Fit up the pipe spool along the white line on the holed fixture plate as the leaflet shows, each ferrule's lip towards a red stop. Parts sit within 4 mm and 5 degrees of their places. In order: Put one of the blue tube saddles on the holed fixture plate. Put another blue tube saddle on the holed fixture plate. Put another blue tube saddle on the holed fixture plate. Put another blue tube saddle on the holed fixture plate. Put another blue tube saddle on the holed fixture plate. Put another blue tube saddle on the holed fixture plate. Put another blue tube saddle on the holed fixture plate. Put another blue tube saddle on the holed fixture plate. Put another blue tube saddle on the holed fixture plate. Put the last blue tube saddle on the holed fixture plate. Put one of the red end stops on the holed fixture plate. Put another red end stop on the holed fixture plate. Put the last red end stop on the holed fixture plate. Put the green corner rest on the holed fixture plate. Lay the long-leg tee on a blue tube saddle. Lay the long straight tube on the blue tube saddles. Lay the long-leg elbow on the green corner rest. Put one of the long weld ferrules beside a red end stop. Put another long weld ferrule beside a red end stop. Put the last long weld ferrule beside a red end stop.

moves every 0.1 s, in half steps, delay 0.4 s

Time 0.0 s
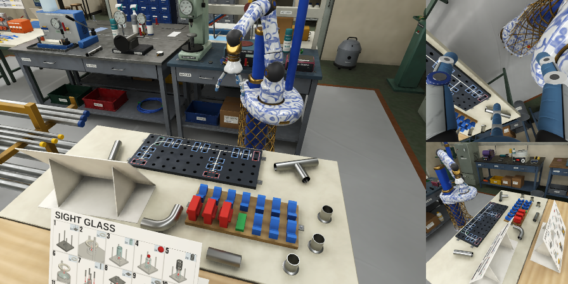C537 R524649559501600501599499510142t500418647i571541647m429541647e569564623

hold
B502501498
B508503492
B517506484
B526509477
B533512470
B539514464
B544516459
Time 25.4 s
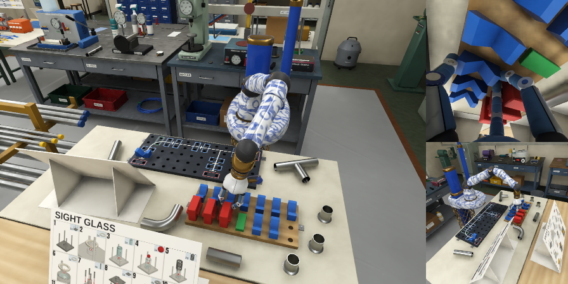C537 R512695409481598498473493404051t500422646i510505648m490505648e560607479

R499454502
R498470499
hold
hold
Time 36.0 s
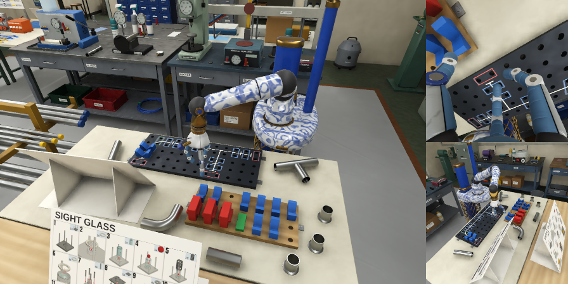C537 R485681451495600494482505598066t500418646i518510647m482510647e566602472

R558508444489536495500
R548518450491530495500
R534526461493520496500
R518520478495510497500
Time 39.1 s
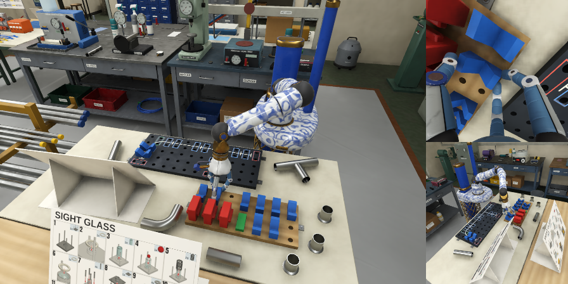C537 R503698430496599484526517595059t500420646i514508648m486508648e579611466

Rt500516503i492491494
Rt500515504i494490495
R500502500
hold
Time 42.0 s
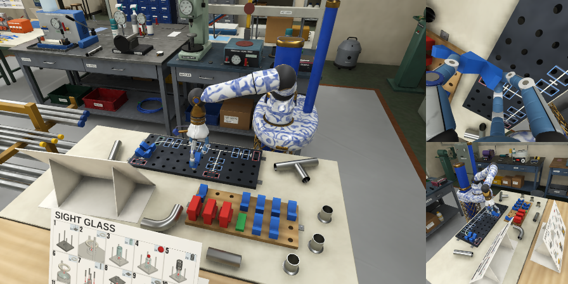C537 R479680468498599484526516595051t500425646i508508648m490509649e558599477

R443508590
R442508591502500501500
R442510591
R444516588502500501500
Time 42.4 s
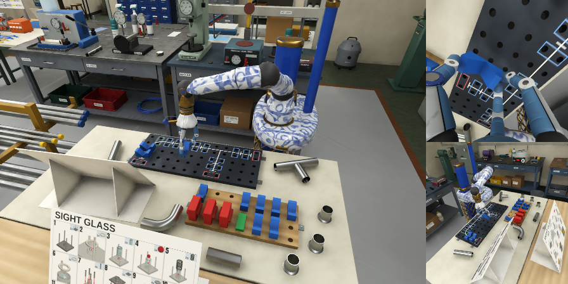C537 R466680487498599485526515595051t500425646i508508648m490509649e544600483

R444522586502500501500e437534544
R447526581502500501500
R463536559
R476540537
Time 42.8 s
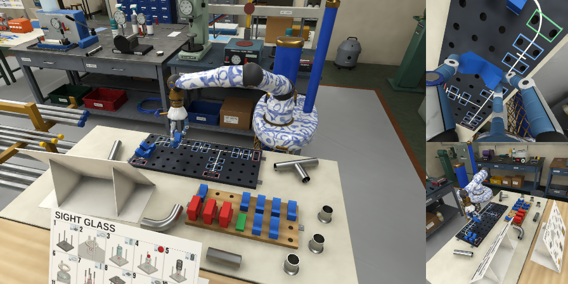C537 R454683506498599486526514596051t500425646i508508648m490509649e530604493

R489526517
R497510505
hold
hold
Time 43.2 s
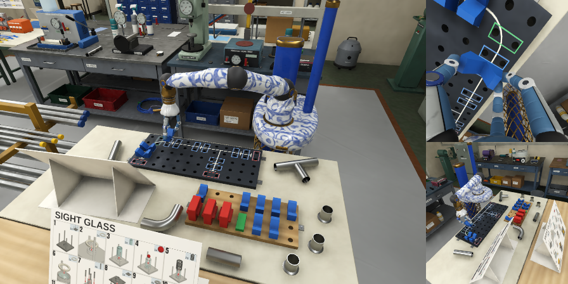C537 R444689521498599487526513596050t500425646i508508648m490509649e519611501

R499502497
R497506496498500499500
R496510498
R498512499498500499500
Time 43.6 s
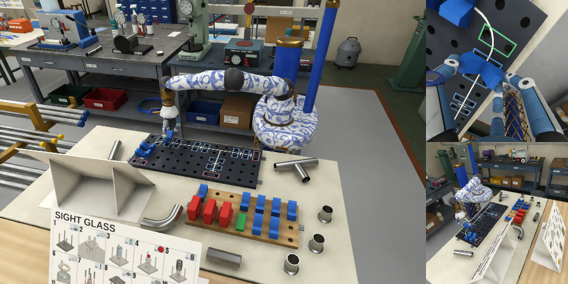C537 R444692523498599487526513596050t500425646i508508648m490509649e519612501

R501514498
R500516500
R500514500
R500512500t500504502i501494498
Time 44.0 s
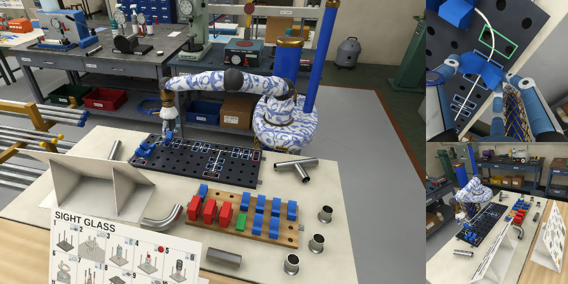C537 R443694522498599486526514596050t500425646i508508648m490509649e518613501

Ri502492498
Rt500506503i502491498
Rt500509504i500490497
Rt500512504i498489496
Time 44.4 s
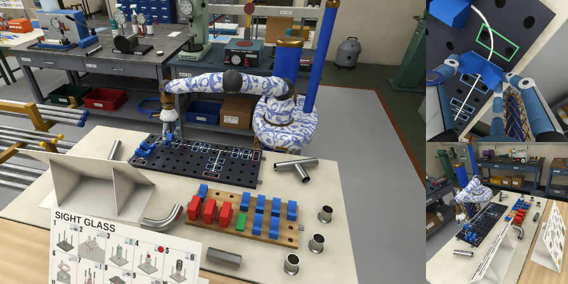C537 R443697522498599486526514596051t500425646i508508648m490509649e517614501

Rt500507504i508498500m495502500
hold
Ri508497500m494501500
Rt500501501i508498499m494500499
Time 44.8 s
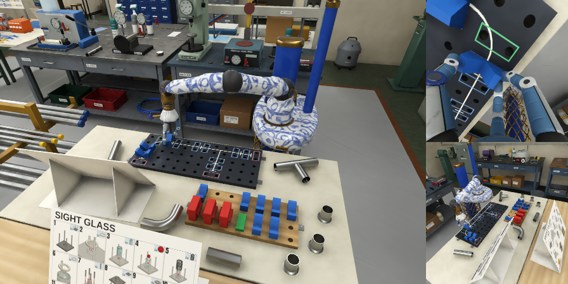C537 R443697522498599485526515596051t500423647i510507647m491508648e517614502

Rt500495499i507498499m494500499
Rt500490497i507500500m494501500
hold
Rt500498499i494504501m502501501
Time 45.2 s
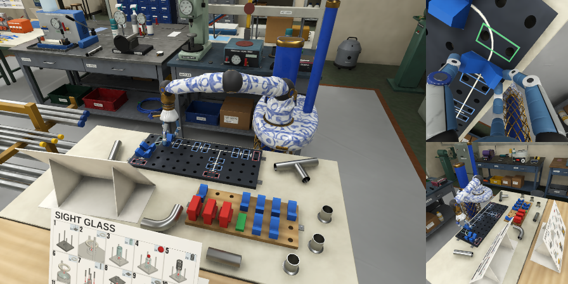C537 R443697522498599485526515595059t500423648i516509647m486510648e517614502

R502500501t500502500i494502500m502500500
Ri496501500
Ri500499499m500499499
hold
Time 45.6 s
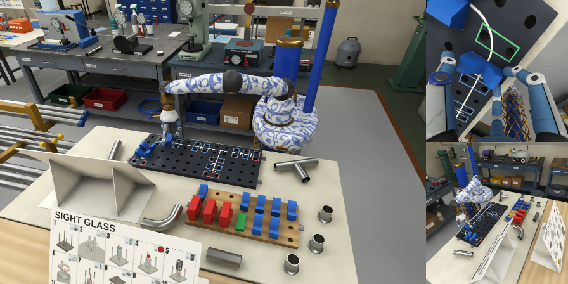C537 R443697522498599486526514596072t500414646i521510647m481511648e517614501

Rm499500499
R500494500t500502500
R500470500
R503446495
R516440468e528470481
R535446437e545468460
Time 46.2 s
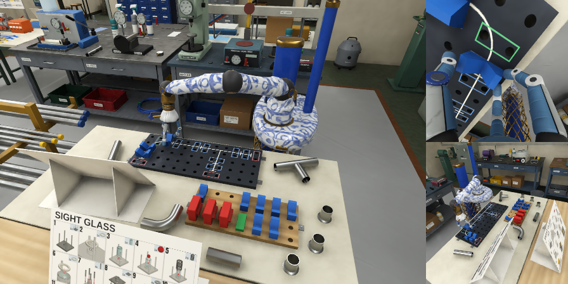C537 R443698522498599486526514596067t500416646i518511647m483511647e518614501

R547462414500502500500e558470449
R551476405e563474447
R553486401498500499500e567478449
R555490402e565484452
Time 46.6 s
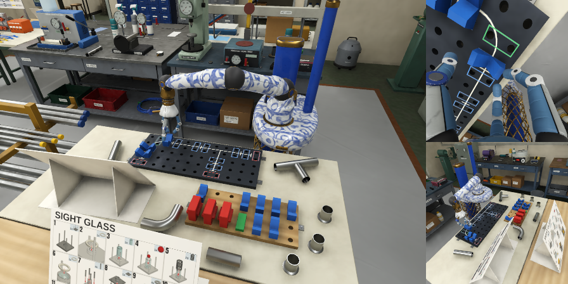C537 R445687518498599486526514596066t500418646i518511647m482511647e523608497

R555492402497500501500
R554494400
R554496400
R554496400
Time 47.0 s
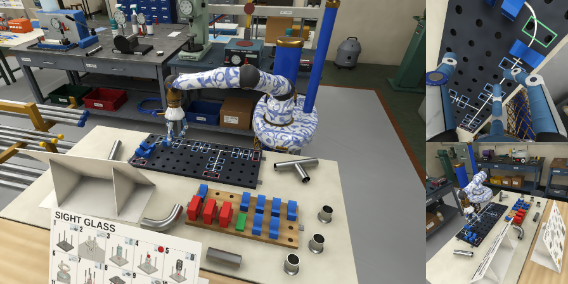C537 R456682498497599485526515595066t500418646i518511647m482511647e537603486

R556498400497500501500e559502468
R556500400
R554502400
R553502401
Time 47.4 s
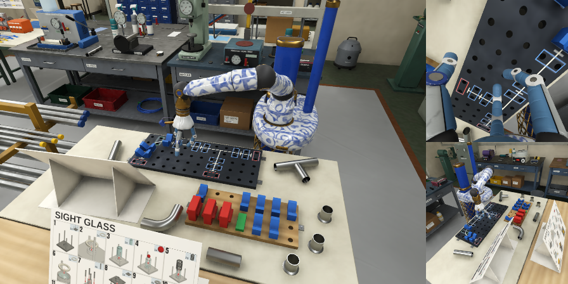C537 R468681476497599485526515595066t500418646i518511647m482511647e551601479

R553504401497500501500
R551510405e541520478
R539520424
R525526448
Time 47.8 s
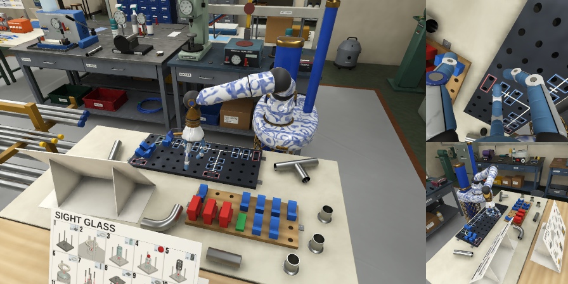C537 R479681455496599484526516595066t500418646i518511647m482511647e562602473

R512518472
hold
hold
hold
